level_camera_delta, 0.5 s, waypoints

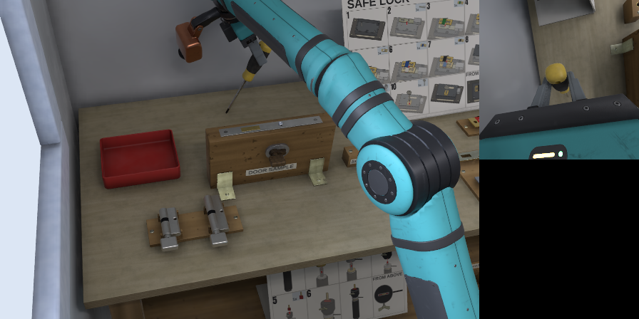R 56 647 1055, 41 90 13, 29 0 -96, 32. Base. Camera 800, 1 68 73, 100 -2 0

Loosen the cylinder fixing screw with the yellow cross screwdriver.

R486480497519501438495 B500500500
